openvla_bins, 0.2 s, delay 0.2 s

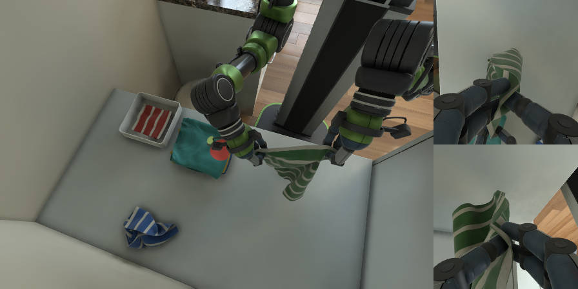R 124 24 637, 57 30 76, -7 -91 41, 0, tips 0 -3 145, 12 3 147, -12 3 147. L 254 19 510, 1 48 88, -28 84 -46, 0, tips 0 4 145, 12 -4 146, -12 -4 148. Base. Camera 831, -5 -37 -93

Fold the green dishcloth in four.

130 118 126 128 111 134 1 128 128 128 128 128 128 128 128 128 138 124 136 132 129 126 0 128 128 128 128 128 128 128 128 128 128 128 128
